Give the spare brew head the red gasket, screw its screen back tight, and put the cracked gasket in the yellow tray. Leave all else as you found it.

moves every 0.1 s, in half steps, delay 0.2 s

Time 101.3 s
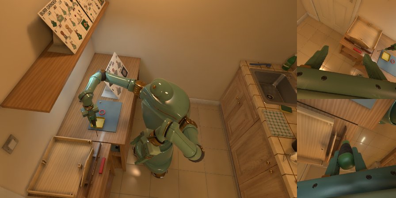C550 R416782426512597477590499543028e424743507 L497696332436575483475500597085e575713342

R397514577522576482500e502500504
R396514578522576482500e497498490 L502500501
R396514578522578482500e496498479
R400512579521578483500e493496469
R409510581520576485500e493496467
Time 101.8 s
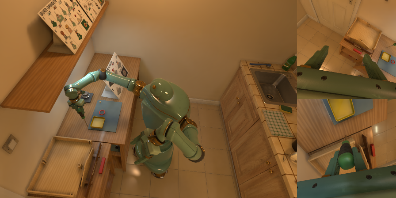C550 R389785446516598485594480474028e425743511 L497696332435574483475500597085e575713342

R430504593517572491500e499498492
R453500608515570497500e508498529
R475492623514566501500e517502566
R489490628512564504500
R495488630512562504500
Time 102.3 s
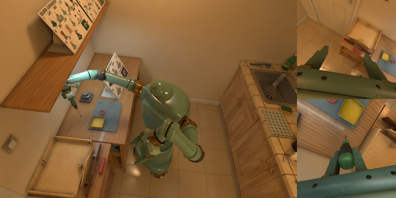C550 R370787470517598488555481419028e425742508 L497696332435574483475500597085e575713342

R495488630510562503500
R496490629510564503500
R497490630512564504500
R496488632513562503500
R496488629513562503500
